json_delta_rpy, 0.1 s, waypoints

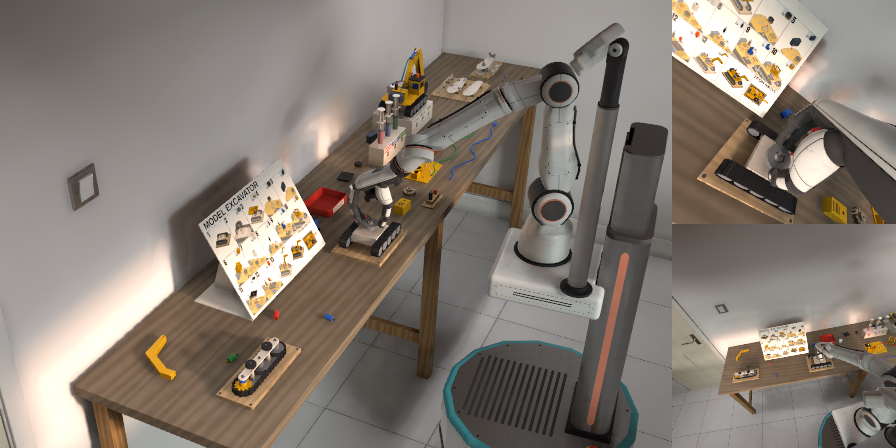R 564 129 89, 1 0 -100, 100 -9 1, 45, tips 21 31 177, 34 97 178, 9 98 177, -15 61 79, -31 60 72. Base. Camera -154 2231 1447, 31 -79 -53, -93 -37 0

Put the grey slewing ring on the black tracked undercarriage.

{"arm": {"position": {"x": 0.0, "y": 0.0, "z": -16.0}, "rotation": {"roll": 0.0, "pitch": 0.0, "yaw": 0.3}, "grip": 0.23, "thumb": {"thumb_x": 0.9, "thumb_y": 10.1, "thumb_z": -1.1}, "index": {"index_x": -1.4, "index_y": -5.1, "index_z": -1.2}, "middle": {"middle_x": -0.2, "middle_y": -5.0, "middle_z": -1.2}, "ring": {"ring_x": -0.4, "ring_y": 0.5, "ring_z": -0.3}, "little": {"little_x": 0.7, "little_y": -0.1, "little_z": -0.1}}}
